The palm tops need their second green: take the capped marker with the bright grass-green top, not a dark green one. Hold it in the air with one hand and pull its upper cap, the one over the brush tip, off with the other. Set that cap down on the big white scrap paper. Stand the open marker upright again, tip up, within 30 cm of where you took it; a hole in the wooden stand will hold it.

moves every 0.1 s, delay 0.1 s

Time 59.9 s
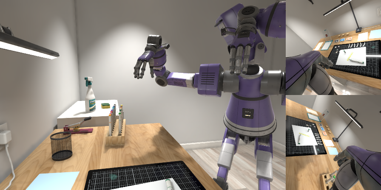C508 R509504474500600500442500418096t515488623i521606624m504606625r487607622e540509543 L584499398500600500557500582096t515512623i521394624m504394625r487393622e657471376

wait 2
Ri501500500r500489501
Ri502500500m501500500r500458494
Rm502500500r502436467
Rm502500500r503448447
Ri501500500r502477457
Rr501496478
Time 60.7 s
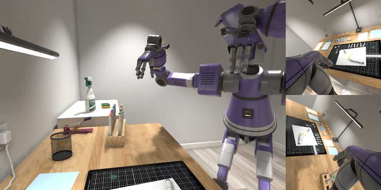C508 R509504474500600500442500418096t515488623i523606624m506606625r489543592e540509543 L584499398500600500557500582096t515512623i521394624m504394625r487393622e657471376

Rr500499493
Rr500500495
Rr500501496
Li501500500r500511501
Li502500500m501500500r500542494
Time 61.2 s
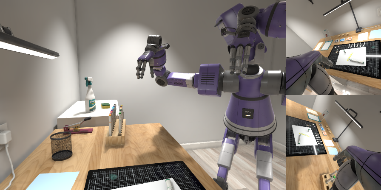C508 R509504474500600500442500418096t515488623i524605624m506606625r490539567e540509543 L584499398500600500557500582096t515512623i521394624m504394625r487393622e657471376

Li502500500m502500500r502564467
Lr503552448
Lr503524455
Li501500500r501503475
Lr500500492
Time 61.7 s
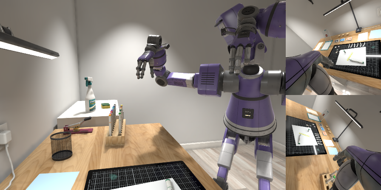C508 R509504474500600500442500418096t515488623i524605624m506606625r490540566e540509543 L584499398500600500557500582096t515512623i523394624m506394625r490460575e657471376

Ri500498501 Lr500500496
R496503499500503500500t500506501i500491501m500494500
R491509498500507500500t500511501i500486501m500488500
R485514497500510500500t500511501i500488500m500488500
R481518495500513500500t500513500i500490499m500488500
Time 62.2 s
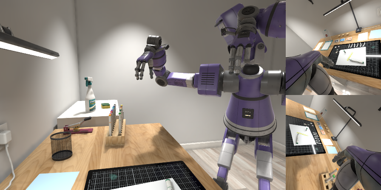C508 R507506474500600500438500421090t515493624i524596626m506601625r490540566e541509543 L584499398500600500557500582096t515512623i524395624m506394625r490460566e657471376

R479520495500515500500t500513500i500489500m500488500
R478521495500516500500t500513500i500488500m500488500
R478521495500516501500t500513500i500487500m500488500
R478521494500516501500t500511500i500488500m500488500
R478520494500516501500t500510500i500495500m500488500
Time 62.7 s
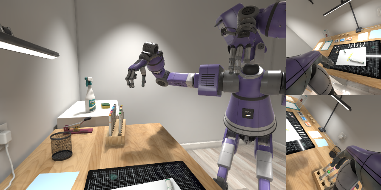C508 R497515472501600500421500439056t515511624i524580625m506583625r490540566e541509543 L584499398500600500557500582096t515512623i524395624m506394625r490460566e657471376

R478521495500516500500t500508500i500495500m500495500
R478521495500517500500t500502500m500496500
R478522494500517501500t500503500
R478521494500516501500t501507498i500496499m500494498r500500499
R478520495500515500500t500502500i501500500m500499500r500500501
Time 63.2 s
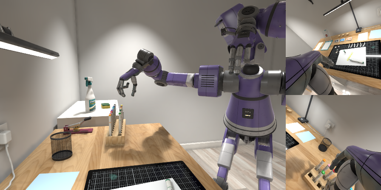C508 R483528468500600500405500470032t515522624i524569625m506570625r490540566e537510538 L584499398500600500557500582096t515512623i524395624m506394625r490460566e657471376

R481518496500514500500t500506499i500497499m500496499r500500499
R484515496500512501500t499497501i500502501m500502501r500500501
R490509497500507501500
R496504499
hold
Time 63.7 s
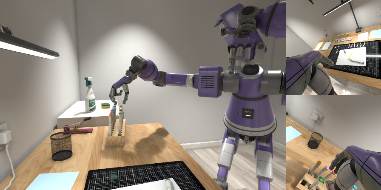C508 R474537466500600500400500492026t515527624i524568625m506568625r490540566e533510532 L584499398500600500557500582096t515512623i524395624m506394625r490460566e657471376

hold
R501507498
R501514496
R500519495
R500522495
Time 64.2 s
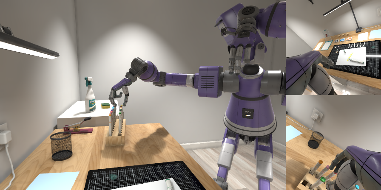C508 R474540465500600500400500493030t515524624i524570626m506569625r490540567e533510532 L584499398500600500557500582096t515512623i524395624m506394625r490460566e657471376

R501522496
R501520498
R500517500
R500513500
R500507500
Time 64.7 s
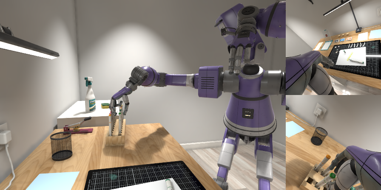C508 R474551464500600500400500492030t515524624i524570626m506569625r490540567e534511533 L584499398500600500557500582096t515512623i524395624m506394625r490460566e657471376

hold
hold
Rt500503500i500496500m500497500 Lt500497501i500506501m500503500
Rt500506500i500493500m500495500 Lt500492501i500512501m500508500
Rm500495500 Lt500488501i500514501m500512500
Rt500505500i500493500m500495500 Lt500489500i500512500m500512500
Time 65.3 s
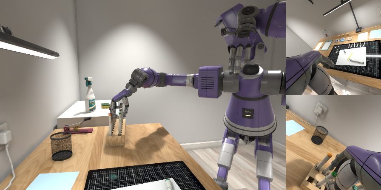C508 R474553464500600500400500492027t515525624i524568626m506568625r490540567e534512533 L584499398500600500557500582096t515511623i524398625m506395625r490460566e657471376

Rt500504500i500493500m500495500 Lt500489500i500511500m500512500
Rt500504500i500493500m500495500 Lt500487500i500511500m500512500
Rt500504500i500493499m500495500 Lt500486500i500512500m500512500
Rt500505500i500493499m500495500 Lt500488500i500512500m500512500
Rt500501500i500497500m500495500 Lt500489500i500511500m500512500
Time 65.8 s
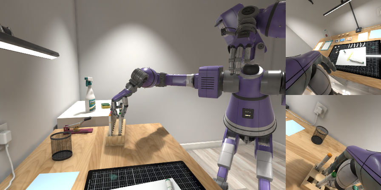C508 R474553464500600500400500492011t515533624i524557626m506560625r490540567e534512533 L584499398500600500557500582060t515492624i524418626m506415625r490460566e657471376

Ri499499500m500495500 Lt500490500i500506500m500511500
Rt501506499i499497499m500498499r500500499 Lt500496500i500503500m500505500
Rt502514496i498494497m500497497r500500497 Lt500497500m500503500
Rt502516495i498493497m500496497 Lt500500499i500502500
Rt501514495r500500497 Lt500494499i499504499m500504499r500499499
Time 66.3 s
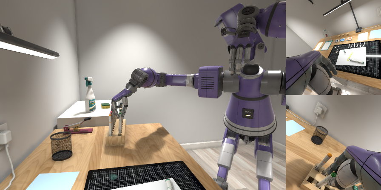C508 R474553464500600500400500492006t515534625i524554626m506556625r490540565e534512533 L584499398500600500557500582033t515478624i524430626m506430625r490460566e657471376

R500498500t501513496i498492498m500494498r500500497 L500501500t500499500i500501500m500501500r500499500
R500489500t501513496i498491497r500500497 L499504498501499503500t500494499i500503499m500503499r500500499
R500478500m500493497r500500497 L498509495502497507500t500501500i500498500m501498500r500500501
R502468498t501514496r500500497 L498513493503496511500i500498500
R504463495500498500500t501515495 L497516491504495513500t500503501
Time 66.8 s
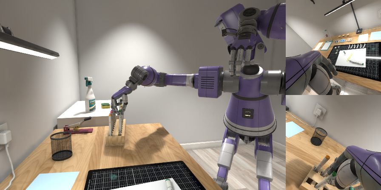C508 R474548464500600500400500492004t515536624i524553626m507556626r490540561e533511532 L583501397495600502556501583025t515473623i524434625m506433625r490460565e659472374

R511467487500494500500r500501497 L497517490505495513500
R519476480500490500500m499492496 L496518491505495514500
R528486471500485500500t502516495 L496519491504494514500
R533494465501482500500r500501499 L497519491504494514500
R535498463500482500500t502517494 L497518491505495514500
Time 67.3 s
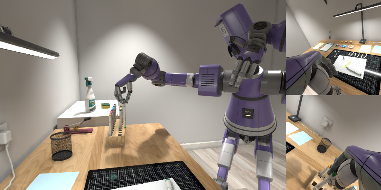C508 R480534457500600500402500481004t514536625i524553626m507556625r490541557e531509528 L580509393472596508547507588031t515476624i524431625m507430625r490459566e666483367

R536499461500482499500i498492497m499491496r500501499 L496519490505495514500e514519492
R537499461500481499500t502518494r500501499 L496519491504494514500e512519493
R537500461500481499500 L496519491504494514500
R535499462500482500500 L496519491504495513500
R536499462499482500500 L497520491504495513500
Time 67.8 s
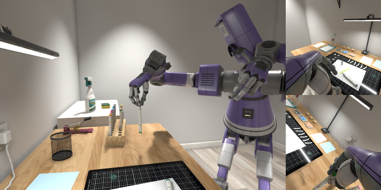C508 R502533433500600500416500445003t514536624i524553626m506556626r490543556e528508519 L577520388445583511534510594031t515476624i524431625m507430625r490459566e672495362

R537499461499481500500 L496520492505495514500
R536499462500481499500 L496519492505495514500
R537499461500481499500 L496520491504494514500
R536499461499482500500 L496519491504494514500
R536499461499481500500 L495520492504494514500e505528500
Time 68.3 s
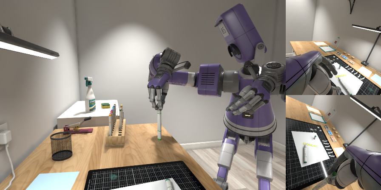C508 R522532412500600500441500419003t514536624i524553626m506557626r490543555e524504504 L574530383425565511522509597031t515476624i524431625m507430625r490459566e677511360

R536499462500481500500 L495520491504495514500e506527502
R536499462500482500500e501498462 L496519491505495514500
R537499461500481500500e504500460 L496520491505494515500e505538506
R537499462500481499500e506500461 L495520492504494514500e503544509
R535499463499482499500e508499462 L495518493504495513500e503544512
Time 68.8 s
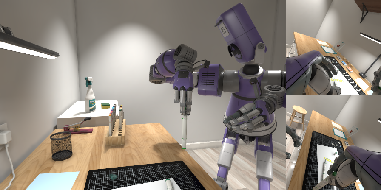C508 R541532391499600501473501404003t514536624i524553626m506557626r490543555e525502483 L571540378409542507510504599031t515476624i524431625m507430625r490459566e680528361

R530499468499485500500e509499468 L496515494503496511500e504538513
R524499475499488500500e509499473 L497513496502496509500e503532512
R513499486499493500500 L499507497501498505500e502519508
R503500496 L499502499e501506503
L500500500
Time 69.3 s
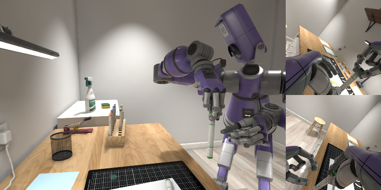C508 R556531375500600500497500400003t514536624i524553626m506557626r490543555e529501467 L569547375403525502502500600031t515476624i524431625m507430625r490459566e681546367

hold
hold
hold
hold
L492501501501500500500e492508504
L484503501502500501500e485515508
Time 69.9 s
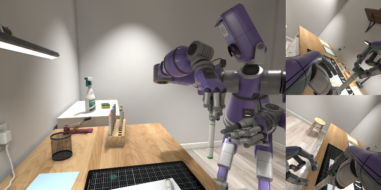C508 R556531375500600500498500400003t514536624i524553626m506557626r490543555e529501467 L569547375403525502503500600031t515476624i524431625m507430625r490459566e682546368

L480504501502500500500e481518510
L479504501502500500500e480517511
Rt501516494m500490495 L482504501e483514510
L486503501e487510508
L493502501
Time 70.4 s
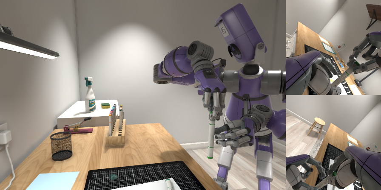C508 R556531375500600500498500400003t514536624i524553626m506557626r490543555e529501467 L560548376403524503503497600031t515476624i524431625m507430625r490459566e673554372

L498500500
hold
L500500500
Rt502520493i498490496m499489494 Lt500497500i500502500m500502500
Rt502523491i498489495m499487493 Lt500495500i500504500m500504500
Lt500495500i500504500
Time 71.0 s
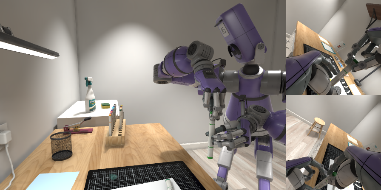C508 R556531375500600500498500400003t514536624i524553626m507556625r490543555e529501467 L557549376403524503503497600028t515475624i524432625m507431625r490459566e671555374

Rt502524490i497490496m498487493 Lt500495500i500504500m500504500
Ri497492497 Lt500496500i500504500m500504500
Lt500496500i500504500m500504500
Lt500496500i500505500m500504500
Rt502521491i497491496 Lt500496500i500505500m500504500
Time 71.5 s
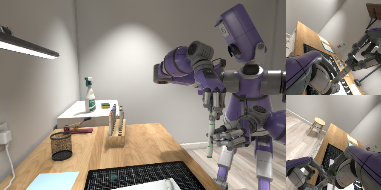C508 R556531375500600500498500400001t515538624i525552625m505557625r490543555e529501467 L557549376403524503503497600015t515468624i524438625m507438625r490459566e671555374

Lt499496500i500505500m500504500
Lt499500500i500501500m500505500
hold
Lt500497499i500502499m499500500
Lt501487496i499506498m499503498r500500498
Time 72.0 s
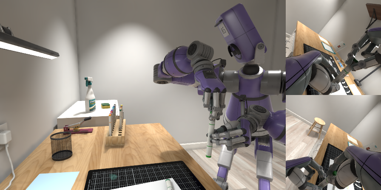C508 R556531375500600500498500400001t515538624i524551625m505557625r490543555e529501467 L557549376403524503503497600010t515467625i524441626m507443625r490459566e671555374

Lt502478492i498510496m499507496r500500497
Lt503475490i497513496m499511495
R500499500 Lr500500497
R500498500t500520492m500486492 Li498513495r500500497
R500496500 Lm500510495
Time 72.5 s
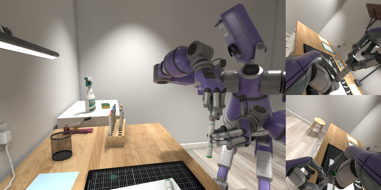C508 R556531375500600500498500400001t515538624i524551625m505557625r490543555e529501467 L557549376403524503503497600007t515464624i523443626m505443625r490459562e671555374

R500493500 Lr500500497
R500491500
R500489500 Lt501476490r500499497
R500487499500500500500
R500486499
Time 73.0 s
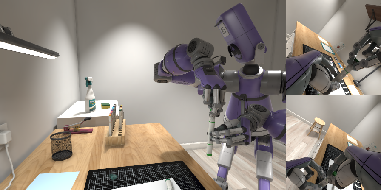C508 R556528375500600500498500400001t515537624i524551625m505557625r490543555e529500467 L557547376403523503503498600006t517464624i525443625m506443625r490459558e671555373

R501491500 Lt501477491r499499498
R501499500
hold
hold
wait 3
R499501500
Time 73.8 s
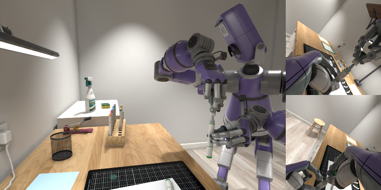C508 R556525375500600500498500400001t515538624i524551625m505556625r490543555e530498466 L557549376403524503503497600006t515464624i524443625m506443625r489458556e671555374

hold
hold
hold
R500493500t499519493i498493498m500488494
R498486500500501500500t499517494i498494498
R489484498500503500500t499515495i498495498m500489495
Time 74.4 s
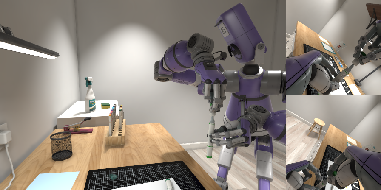C508 R556525375500600500498500400001t515538624i524551625m505556625r490543555e530498466 L557549376403524503503497600006t515464624i524443625m506443625r489458556e671555374

R478488496500505500500t499515495i498496498e501497499
R468501495500507500500t499515495e499505499
R461515494500510500500t500514495m499489495
R461528494500510500500
R464538495500510500500i499496499
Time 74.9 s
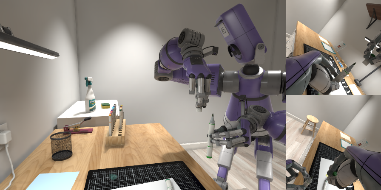C508 R542522373500600500487500401002t514537624i524551625m506557626r490543555e530498466 L557549376403524503503497600006t515464624i524443625m506443625r489458556e671556373

R468544495500510501500t500513496m500489494
R469545495499510501500
R469546496499509500500
R469546496500509500500t499511496i499497499m501490495e500509498
R471546496500509501500t499513496m501489495e501507496
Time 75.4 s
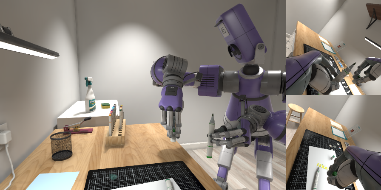C508 R524545370500600500469500405002t514537624i524551625m505556625r490543555e528507468 L557549376403524503503497600006t515464624i524443625m506443625r489458556e671556373

R474544495499508501500m500490495
R478546496500506500500t500513495
R483542497500504500500e503511492
R489536499
R493527499
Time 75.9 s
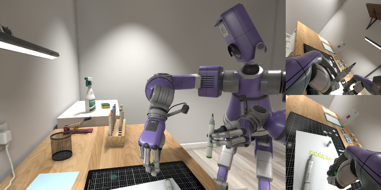C508 R511571369501600501457501410002t514537624i524551626m505557625r490543555e529513464 L557549376403524503503497600006t515464624i524443625m506443625r489458556e671555374

R497516500t499510497i499498499
R500505500t499508498m500491496
hold
hold
hold
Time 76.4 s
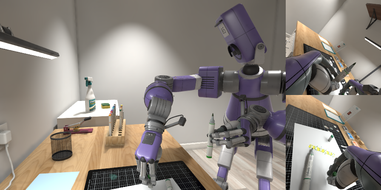C508 R509578368500600500456500410003t514536625i524551625m505556625r490543555e530516463 L557549376403524503503497600006t515464624i524443625m506443625r489458556e671556373

hold
R500499500
hold
R500499499
Lt500477491i497513495r500499500
hold
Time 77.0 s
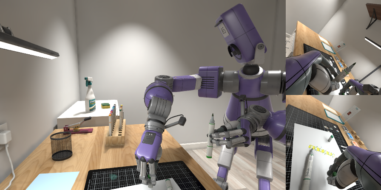C508 R509578368500600500456500410003t514536625i524551625m505556625r490543555e530516463 L557549376403524503503497600006t515464624i524443625m506443625r489458556e671556373

hold
R500502500
R500504500
R500506500
R500506500 Lt503476491
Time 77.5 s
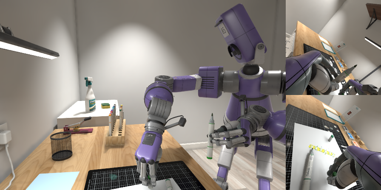C508 R509579368500600500456500410003t514536625i524551625m505556625r490543555e530516463 L557549376403524503503497600006t514465624i524444625m506443625r489457556e671556373

R500505501
R500505501
hold
hold
hold
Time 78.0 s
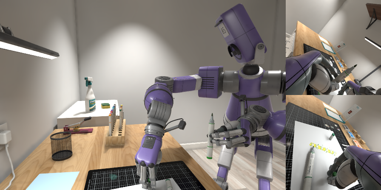C508 R509581368500600500456500410003t514536625i524551625m505556625r490543555e530517463 L557549376403524503503497600006t514465624i524444625m506443625r489457556e671556373

Rt500505499i500499500m500496498
Rt500501500i500499500m500499500
Rt500499500i500501500m500501500
Rt500498500i500502500m500502500
Rt500498500i500503500m500502500
Rt500497500i500504500m500503500
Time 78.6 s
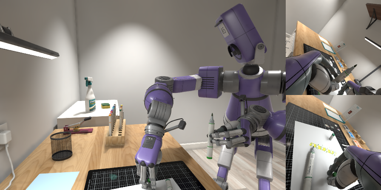C508 R509581368500600500456500410006t514534625i524552625m505558626r490543555e530517463 L557549376403524503503497600006t514465624i524444625m506443625r489457556e671556373

Rt500493499i500513500m500508499r500499504
Rt501490499i500515500m501511499r500499505
Rt501493500m501508500r500499506
Rt501496500r500499506
Ri499502500r500499505
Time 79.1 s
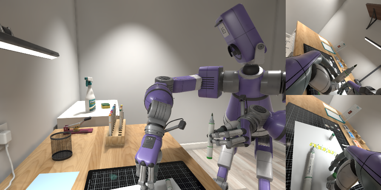C508 R509581368500600500456500410028t514525624i524567625m506569625r490542560e530517463 L557549376403524503503497600006t514465624i524444625m506443625r489457556e671556373

Rr500499504
R500495500
R500485500 Lt504476490
R502474500
R505465501500498500500
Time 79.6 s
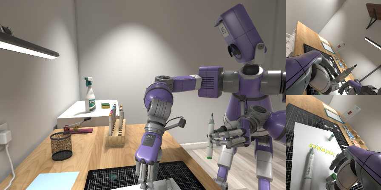C508 R509578368500600500456500410030t515524624i523569625m506570625r490540566e530516463 L557549376403524503503497600006t514465624i524444625m506443625r489457556e671556373

R512461502500496500500
R519457503500494500500e497483509
R525455504501492500500
R528454505501491500500
R529453504501491500500
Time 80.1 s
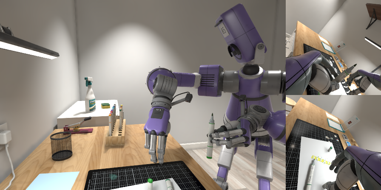C508 R517557370500600500464500407030t515524624i523569625m506570625r490540566e528506467 L557549376403524503503497600006t515465624i524444625m506443625r489457556e671556374

R529454505501491500500
R530454505501490500500e503482500
R529455504501490500500
R531459504501491500500 Li496513495
R534466505501491500500
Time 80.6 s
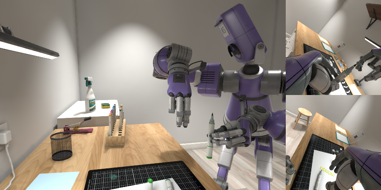C508 R531534372499600501480501402030t515524624i523569625m506570625r490540566e530495469 L557549376403524503503497600006t515465624i524444625m506443625r489457556e671555374

R536479506501492500500
R537493507501493500500
R532506506501494500500e500502498
R524517504500496499500
R513525502500498499500
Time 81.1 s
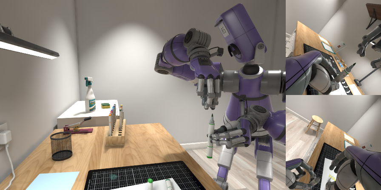C508 R550522375498600502495502400030t515524624i523569625m506570625r490540566e531489468 L557549376403524503503497600006t515464624i522443626m506443625r489457556e671555374

R504529502
R500527501
R499521500
R499514500
hold
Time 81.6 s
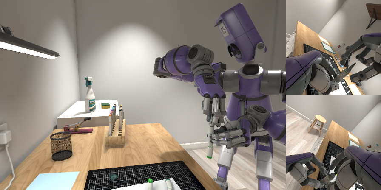C508 R555536376498600502498502400030t515524624i523569625m506570625r490540566e530494469 L557549376403524503503497600006t515464624i522443626m506443625r489457556e671555374

R500501500
Lt502477491
hold
Rt500505500i500495500m500495500
hold
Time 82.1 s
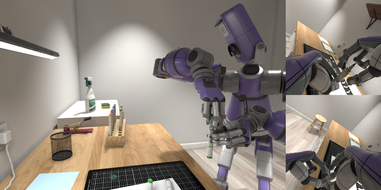C508 R555538376498600502498502400030t515524624i523569625m506570625r490540566e529495469 L557549376403524503503497600006t515464624i522443625m506443625r489457556e671555374

Ri500495500m500495500
Rt500504500i500494500m500494500
Rt500504500i500495500m500495500
Rt500504500i500494500m500494500
Rt500504500i500494500m500494500
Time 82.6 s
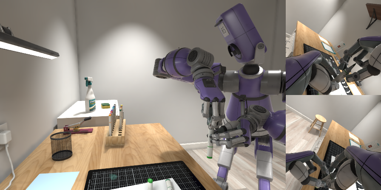C508 R555538376498600502498502400015t515531624i523561626m506561626r490540566e529495469 L557549376403524503503497600006t515464624i522443625m506443625r489457556e671555374

Rt500504500i500494500m500494500
Rt500504500i500494500m500494500
Rt500501499i500498499m500499499
Rt501508498i499496498m500497498r500500499
Rt501515495i498494497m500494496r500500497
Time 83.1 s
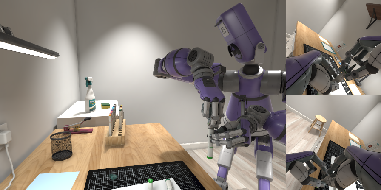C508 R555537376498600502498502400007t515533625i524555626m506555626r490540566e529495469 L557549376403524503503497600006t514465624i522444625m506443625r489457556e671555374

Rt502518494i498492497m500492496
Ri498491497r500500497
Rt502517494i498490496m499491496r500500497
hold
Rr500500497
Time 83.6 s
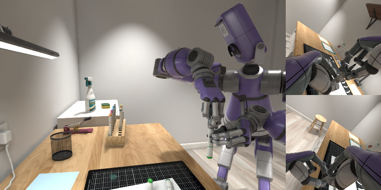C508 R555538376498600502498502400005t515535624i524555626m507555625r490541562e529495469 L557549376403524503503497600006t514465624i522444625m506443625r489457556e671555374

hold
Rr500501497
Lt501488496i500506497m500505497
Lt500499500i500501500m500501500
Ri498492497r500501498 Lt500501500i500499500m500499500
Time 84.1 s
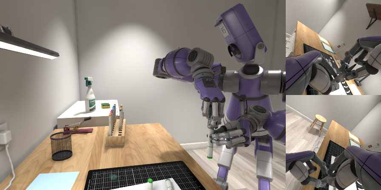C508 R555538376498600502498502400005t515535624i524554625m506555625r490541558e529495469 L557549376403524503503497600007t514465624i522444625m506443625r489457556e671555374

Lt500501500i499498500m500498500
Lt500501500i499498500m500498500
Lt500502500i499497500m500497500
Lt500508499i500492500m500492500r500502504
Lt500511499i501488500m500489500r501503506
